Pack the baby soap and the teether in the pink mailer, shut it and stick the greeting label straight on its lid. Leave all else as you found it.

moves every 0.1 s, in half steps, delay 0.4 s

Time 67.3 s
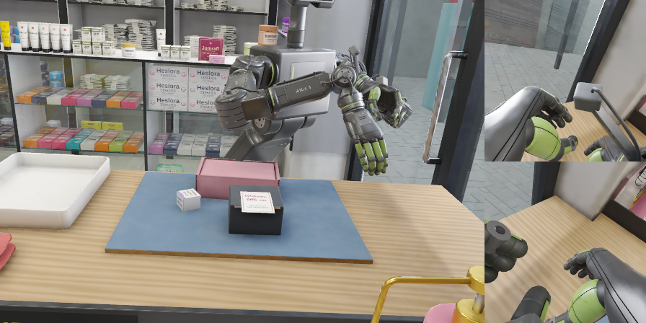C521 R585591504522596517528510404081t515499625i521595626m504595625r487595621l472597606e493566523 L595563517487555417404514524020t515471625i521435626m504436625r487435621l473434609e631579601

R460496455489494526500 L556498539
R446494445486492532500t500510500i500490500m500488500r500487500l500491502 L569498551e557514549
R444496443486492532500t500509500i500491500r500495500l501494501 L570498553e558510553
R442498441488492534500t500508500i500496500m500495500r500495500l500495500 L556498543e549506546
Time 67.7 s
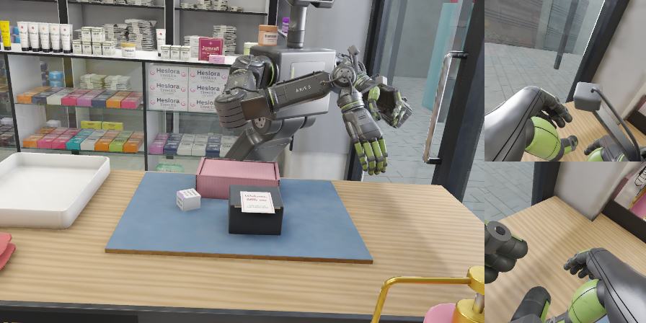C521 R584591504521596516528510405081t515499625i521594626m504595625r487595621l472596606e493565523 L595563518487554417404514524020t515471625i521435626m504436625r487435621l473434609e633580602

R442502443490490534500t500502500i500495500m500496500l500496500 L538500531e531506532
R444504445492488533500t500502500l500496500 L520498517
R446506447495488535500t500501499l500497500
R448506446499486534500t500508499i500495499m500498499
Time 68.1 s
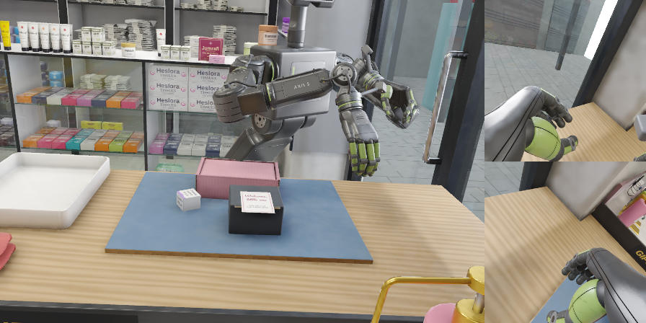C521 R573591493501600509531508405056t515510625i521582626m504581626r487581621l472586609e492561522 L608563527487554417404514524020t515471625i521435626m504436625r487435621l473434609e642582610

R451506448503486534500t500501500i500500499m500499500
R450502446505486534500i500501500
R450500444505486534500m500501500
R448502442505486534500e522482497
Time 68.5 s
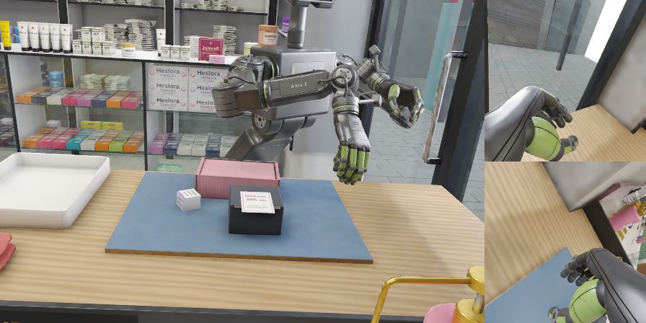C521 R560592480475597502536512408048t515515625i521577626m504578626r488578621l472581609e491559522 L613563531487554417404514524020t515471625i521435626m504436625r487435621l473434609e646583615

R448502442506484533500
R448500442506484533500
R448502442506486533500
R446504443505486534500
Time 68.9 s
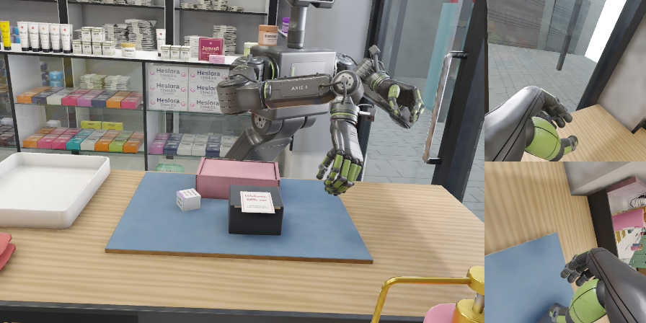C521 R547593465449586501542526413046t515516625i521577625m504577625r488578621l472580609e496555521 L613563530487555417404514524020t515471625i521435626m504436625r487435621l473434609e646583615

R446504445504484532500
R445508449505484534500
R444512455504484532500
R448520475503488526500
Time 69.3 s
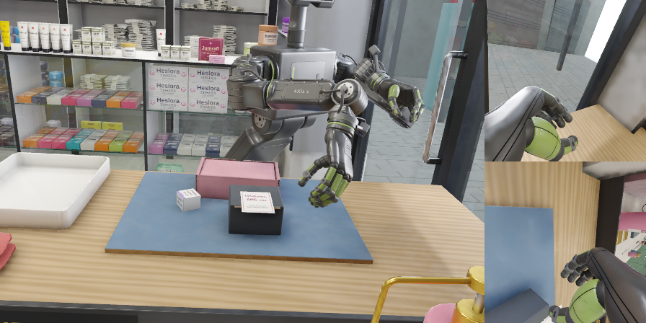C521 R535594452429571500542542419046t515516625i521577625m504578625r488578621l472580609e503553521 L613563530487555417404514524020t515471625i521435626m504436625r487435621l473434609e646583615

R459522493502492518500
R478514503501496510500
R493504505
R501498504
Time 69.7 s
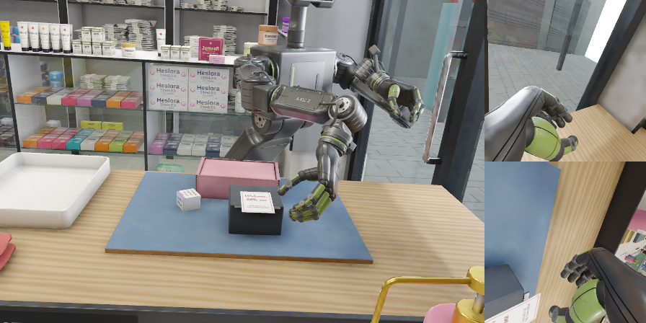C521 R524595441416554494540553425046t515516625i521577625m504578625r488578621l472580609e509554521 L613563530487555417404514524020t515471625i521435626m504436625r487435621l473434609e646583615

R501496504
hold
hold
hold
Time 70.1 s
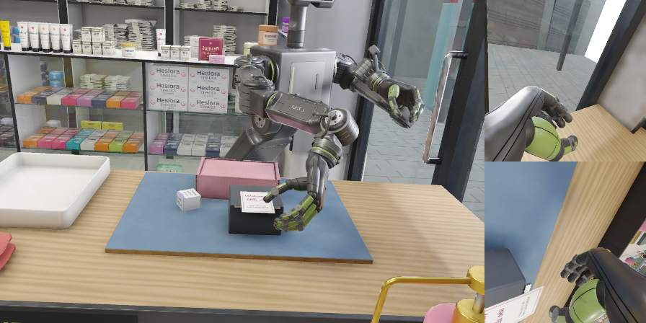C521 R518599440412547492538558427046t515516625i521577625m504578625r488578621l472580609e508556521 L613563530487555417404514524020t515471625i521435626m504436625r487435621l473434609e646583615

hold
R501494504
hold
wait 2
R487506526t500506500i500495500m500495500r500495500l500496500
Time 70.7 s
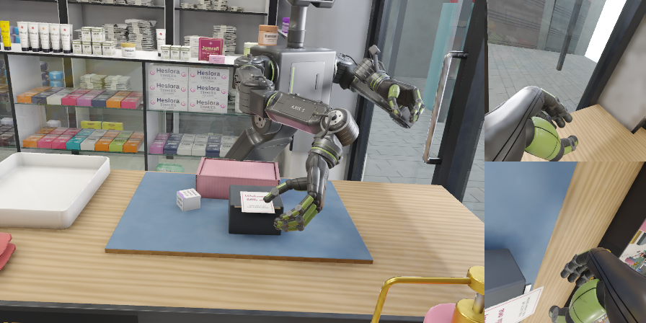C521 R518599440412547492538557427046t515516625i521577625m504578625r488578621l472580609e508556521 L613563530487555417404514524020t515471625i521435626m504436625r487435621l473434609e646583615

R476512548e425502500
R470514550t500506500i500495500m500495500r500495500l500496500
R479510541500500500500t500505500i500495500m500495500r500496500l500496500
R491504523t500505500i500495500m500495500r500496500l500496500
Rt500505500i500494500m500495500r500496500l500496500 L504498501
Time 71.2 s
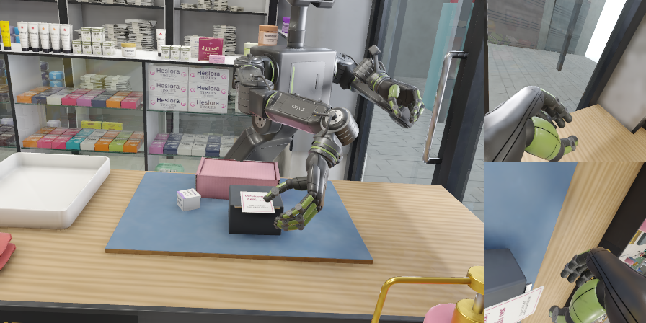C521 R517600443412547491538557427041t515519625i521575626m504575625r488575621l472578609e499556521 L613563530487555417404514524020t515471625i521435626m504436625r487435621l473434609e646583615

Rt499505500i500494500m500495500r500496500l500495500
Rt499505500i500494500m500495500r500496500l500495500
Rt500505500i500494500m500495500r500496500l500495500
Rt500505500i500494500m500495500r500496500l500494500
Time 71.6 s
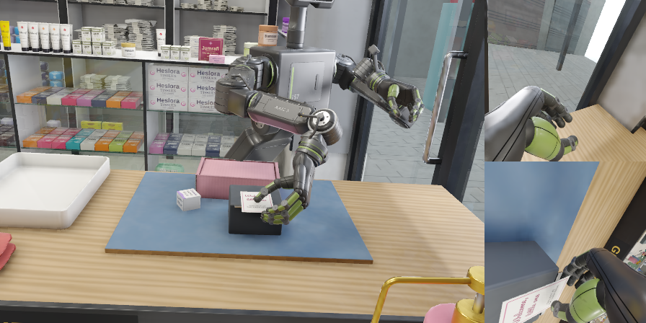C521 R513602449412547491538557427030t516524625i521569626m504569625r488570621l472573609e492557522 L612563531487554417404514524020t515471625i521435626m504436625r487435621l473434609e646583615

Rt500506500i500494500m500495500r500496500l500494500
Rt500506500i500494500m500495500r500496500l501494500
Rt500506500i500494500m499500500r500496500l501494500
Rt500506500i500494500m500501500r500496500l500494500
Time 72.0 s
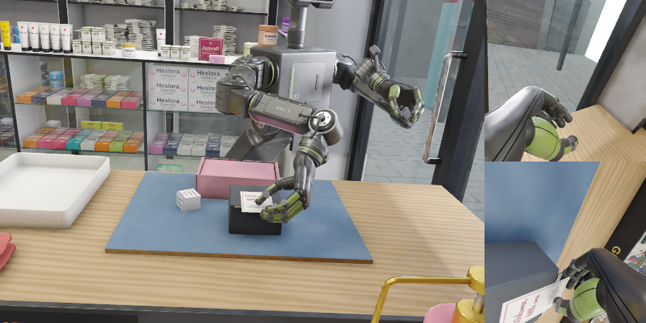C521 R513602449412547491538557427016t515531625i521561626m504563625r488565621l472567609e492557522 L613563530487555417404514524020t515471625i521435626m504436625r487435621l473434609e646583614

Rt500506499r500496500l500494500
Rt501504498i500496498m500497499r500491500l500494500 L501498504
Rt501504497i500495497
R499494504t501504498
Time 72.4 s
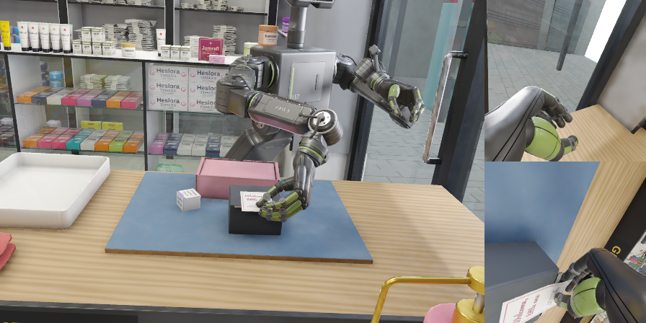C521 R513602449412547491538557427004t515538625i521554626m504560626r488560621l473559610e492557522 L613563530487555417404514524020t515471625i521435626m504436625r487435621l473434609e646583614

R502480500t502505498
R503462492t502506499i499495499
R502448486t502507498
R502446484t501505499i500497499m500499500
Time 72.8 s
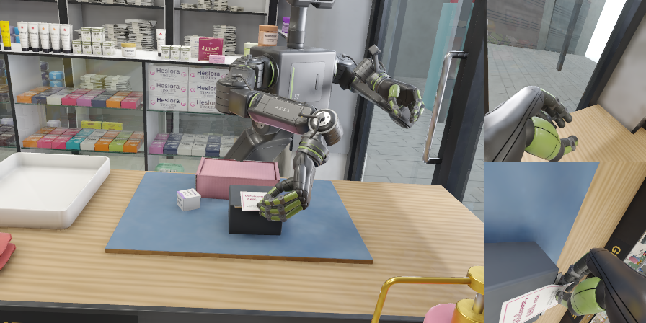C521 R513602449412547491538557427001t514540624i521553625m504559625r488551622l472552610e492557522 L613563530487555417404514524020t515471625i521435626m504436625r487435621l473434609e646583614

R500444484i500496498
R500442484t501506498m501498499r500499500
R500442482
R502444482
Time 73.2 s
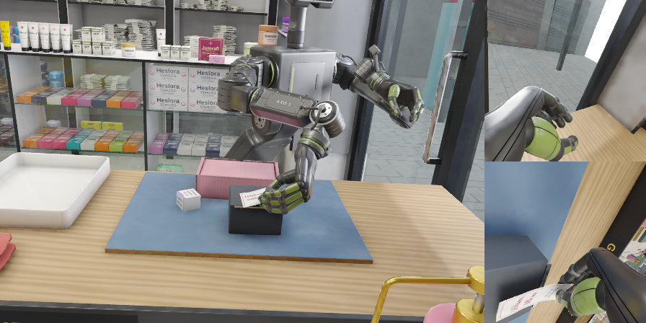C521 R513594447412547492538558427000t515541624i521551625m504558625r488550621l472552610e495553522 L613563530487555417404514524020t515471625i521435626m504436625r487435621l473434609e646583615

R502444482
R502446484
R501466492
Ri499495498
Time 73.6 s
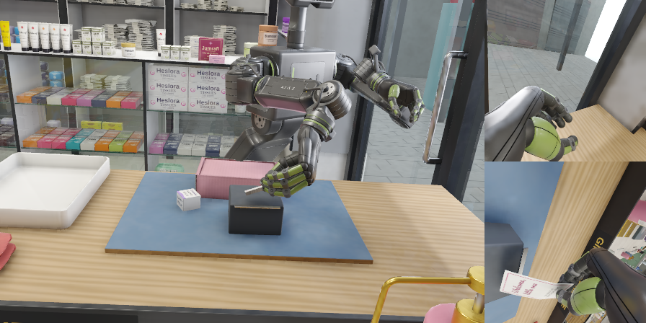C521 R513584443412547492538558427000t515542624i521552625m504557625r488550621l472552610e499549521 L613563530487555417404514524020t515471625i521435626m504436625r487435621l473434609e646583615

Rt502506498m500498499
hold
hold
hold
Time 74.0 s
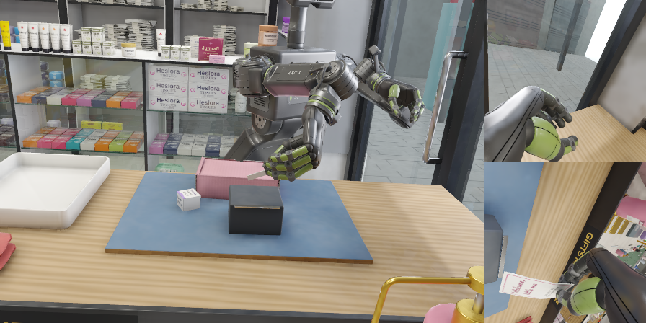C521 R513574439412547492538558427000t515542624i521552625m504557625r488549621l472552610e507544522 L613563530487555417404514524020t515471625i521435626m504436625r487435621l473434609e646583615

Rt502507498
R503498506
Ri500494498m500497499
hold
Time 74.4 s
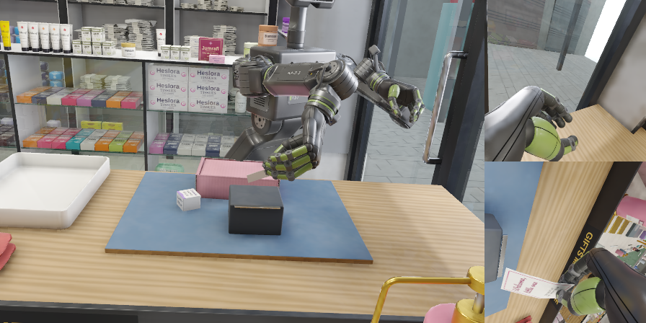C521 R513574439412547491538557427000t515542624i521552625m504557624r488549621l472552610e507545522 L613563530487555417404514524020t515471625i521435626m504436625r487435621l473434609e646583614

hold
Rt502508497l500499500 B499498496
B496492483
Ri499494498 B491483465
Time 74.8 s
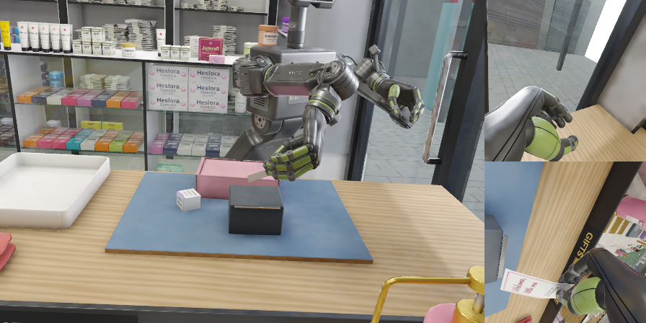C521 R513574439412547491538557427000t515542624i521552625m504557624r488549621l472552610e507545522 L613563530487555417404514524020t515471625i521435626m504436625r487435621l473434609e646583614

B487476449
B485471439
B484469436
B484471440
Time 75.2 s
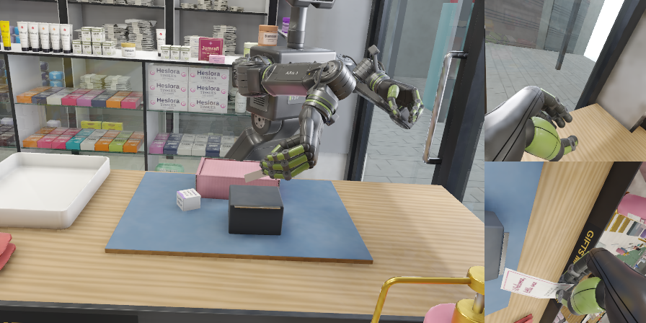C521 R506574440412546494535558426000t515542624i521551625m504556624r488549621l472551610e497545523 L608563528484554418405513527020t515471625i521435626m504436625r487435621l472434609e641583609

B487477450
B491484465
B496492483
hold
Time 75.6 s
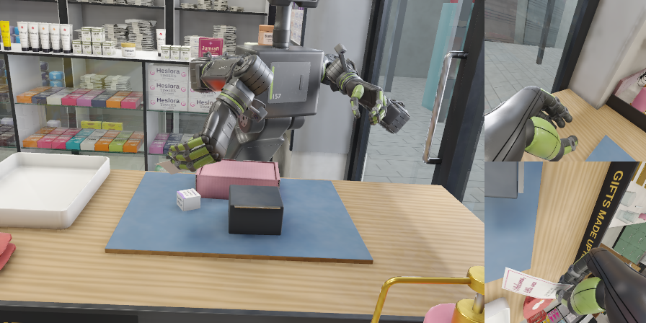C521 R461575446412547508523557422000t515542624i521551625m504556624r488549621l472551610e470545529 L576563518472555421410514542020t515471625i521435626m504436625r487435621l473434609e625583594

hold
hold
hold
hold
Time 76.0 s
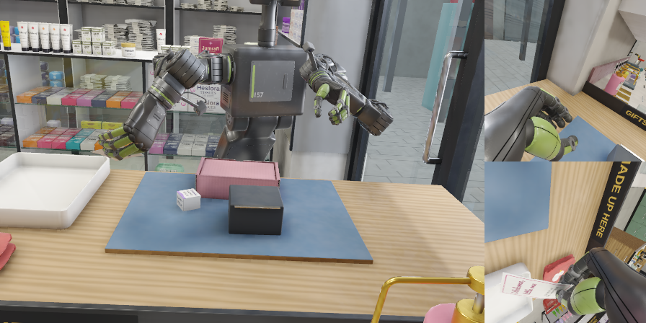C521 R431574456414547518515557419000t515542624i521551625m504556624r488549621l472551610e451545537 L553563514463554425415514551020t515471625i521435626m504436625r487435621l473434609e611583584

hold
hold
hold
hold
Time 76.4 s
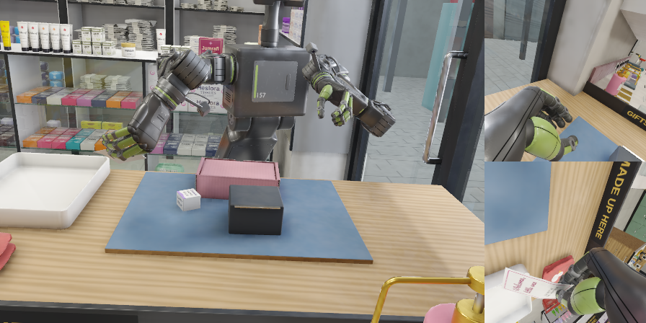C521 R433574455413547518515558420000t515542624i521551625m504556624r488549621l472551610e450545537 L555563513463555425415514551020t515471625i521435626m504436625r487435621l473434609e611583584

hold
B498496502
B495489506
B490480511
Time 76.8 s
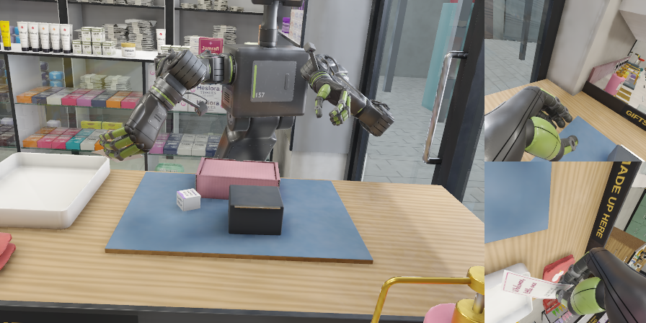C521 R432574455413547518515558420000t515542624i521551625m504556624r488549621l472551610e450545537 L554563514463555425415514551020t515471625i521435626m504436625r487435621l473434609e611583584

B486470515
B482461520
B480454524
B477449527
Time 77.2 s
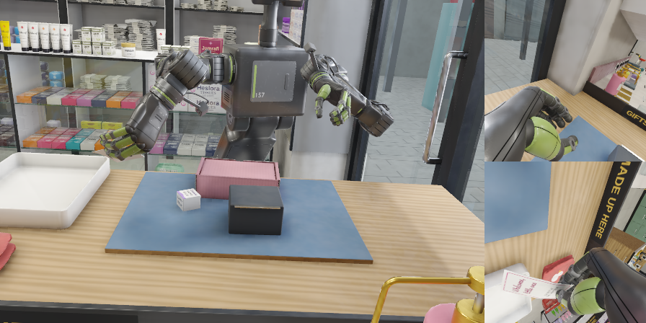C521 R433574455413547517515558420000t515542624i521551625m504556624r488549621l472551610e449545536 L554563514464554424415514551020t515471625i521435626m504436625r487435621l473434609e609583585

B475445529
B474441531
B473439532
B473439532
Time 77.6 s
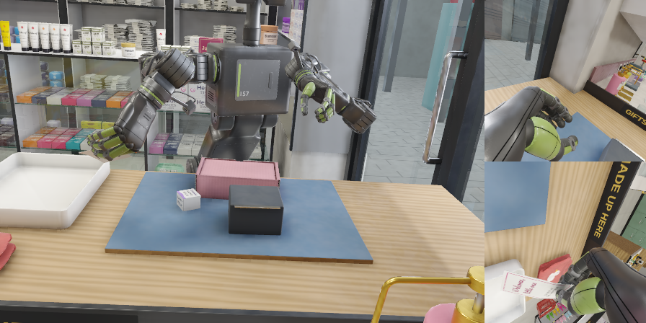C521 R425574452412547512520557421000t515542624i521551625m504556624r488549621l472551610e438545534 L543563518468554422412514546020t515471625i521435626m504436625r487435621l473434609e595583592

B474441531
B475444529
B477448527
B479454524
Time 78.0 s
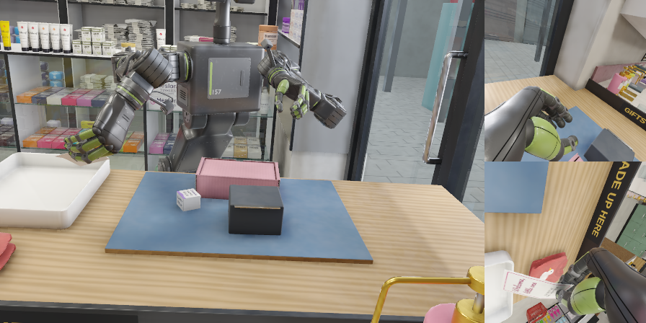C521 R414574446412547503528557423000t515542624i521551625m504556624r488549621l472551610e416545528 L525563524477555420408514536020t515471625i521435626m504436625r487435621l473434609e566583603

B482461521
B485469517
B490477512
B494487507
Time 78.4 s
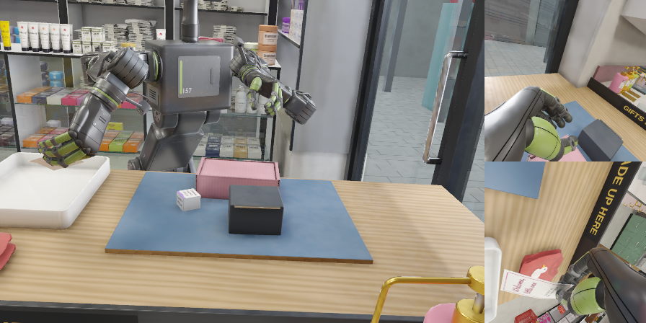C521 R405575439412547495535557426000t515542624i521551625m504556624r488549621l472551610e402545522 L509563526484555418405514528020t515471625i521435626m504436625r487435621l473434609e544583610

hold
hold
hold
hold
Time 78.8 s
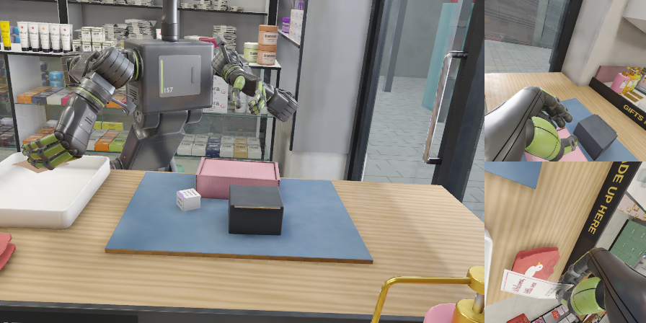C521 R401574436412547491538557427000t515542624i521551625m504556624r488549621l472551610e395545519 L500563528487555417404514524020t515471625i521435626m504436625r487435621l473434609e534583612

hold
hold
hold
hold
